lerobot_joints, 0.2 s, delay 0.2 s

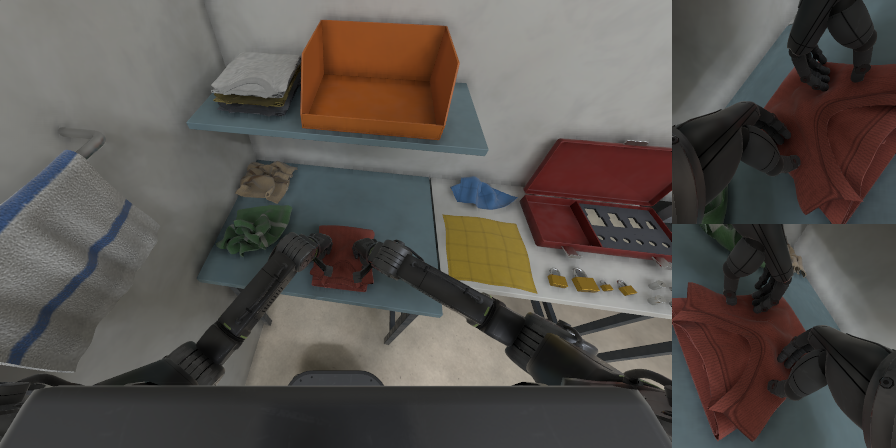R joints 22 31 -57 103 13 -59 40, 456 -74 817, 0 0 -100, 93 37 0, 27, tips 13 20 105, 18 59 105, 3 59 105, -10 59 102, -23 61 92. L joints 10 12 -35 97 8 -62 12, 473 37 817, 0 0 -100, -91 42 0, 26, tips 13 -20 105, 17 -59 106, 3 -59 105, -11 -59 102, -24 -61 92. Torso joints 812. Base. Head 0 54. Camera 126 -1 1472, 58 0 -81, 0 -100 0
{"right_j1.pos": 22.0, "right_j2.pos": 31.5, "right_j3.pos": -57.1, "right_j4.pos": 103.2, "right_j5.pos": 12.6, "right_j6.pos": -58.7, "right_j7.pos": 39.7, "right_grip.pos": 33, "right_thumb_x.pos": 12.7, "right_thumb_y.pos": 19.8, "right_thumb_z.pos": 104.6, "right_index_x.pos": 17.8, "right_index_y.pos": 59.0, "right_index_z.pos": 105.1, "right_middle_x.pos": 3.3, "right_middle_y.pos": 59.1, "right_middle_z.pos": 105.0, "right_ring_x.pos": -10.5, "right_ring_y.pos": 58.8, "right_ring_z.pos": 102.4, "right_little_x.pos": -22.9, "right_little_y.pos": 60.5, "right_little_z.pos": 91.7, "left_j1.pos": 10.5, "left_j2.pos": 11.7, "left_j3.pos": -35.2, "left_j4.pos": 97.1, "left_j5.pos": 8.1, "left_j6.pos": -62.4, "left_j7.pos": 12.5, "left_grip.pos": 32, "left_thumb_x.pos": 12.9, "left_thumb_y.pos": -20.5, "left_thumb_z.pos": 104.6, "left_index_x.pos": 17.5, "left_index_y.pos": -58.7, "left_index_z.pos": 105.7, "left_middle_x.pos": 3.4, "left_middle_y.pos": -59.0, "left_middle_z.pos": 105.2, "left_ring_x.pos": -10.8, "left_ring_y.pos": -58.7, "left_ring_z.pos": 102.1, "left_little_x.pos": -23.5, "left_little_y.pos": -61.0, "left_little_z.pos": 92.0, "t1.pos": 811.9, "forward.pos": 0.0, "left.pos": 0.0, "turn_left.pos": 0.0, "pan.pos": 0.0, "tilt.pos": 54.4}

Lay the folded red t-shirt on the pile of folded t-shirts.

{"right_j1.pos": 21.5, "right_j2.pos": 31.0, "right_j3.pos": -57.3, "right_j4.pos": 101.5, "right_j5.pos": 11.9, "right_j6.pos": -57.1, "right_j7.pos": 39.7, "right_grip.pos": 33, "right_thumb_x.pos": 12.8, "right_thumb_y.pos": 19.5, "right_thumb_z.pos": 104.7, "right_index_x.pos": 17.7, "right_index_y.pos": 59.1, "right_index_z.pos": 105.1, "right_middle_x.pos": 3.3, "right_middle_y.pos": 59.2, "right_middle_z.pos": 105.0, "right_ring_x.pos": -10.4, "right_ring_y.pos": 58.9, "right_ring_z.pos": 102.4, "right_little_x.pos": -22.9, "right_little_y.pos": 60.7, "right_little_z.pos": 91.7, "left_j1.pos": 10.1, "left_j2.pos": 11.6, "left_j3.pos": -35.5, "left_j4.pos": 95.6, "left_j5.pos": 7.1, "left_j6.pos": -60.6, "left_j7.pos": 12.5, "left_grip.pos": 32, "left_thumb_x.pos": 13.0, "left_thumb_y.pos": -20.1, "left_thumb_z.pos": 104.7, "left_index_x.pos": 17.5, "left_index_y.pos": -59.3, "left_index_z.pos": 105.1, "left_middle_x.pos": 3.3, "left_middle_y.pos": -58.9, "left_middle_z.pos": 105.3, "left_ring_x.pos": -11.2, "left_ring_y.pos": -59.1, "left_ring_z.pos": 102.0, "left_little_x.pos": -23.4, "left_little_y.pos": -60.9, "left_little_z.pos": 92.1, "t1.pos": 811.9, "forward.pos": 0.0, "left.pos": 0.0, "turn_left.pos": 0.0, "pan.pos": 0.1, "tilt.pos": 54.4}
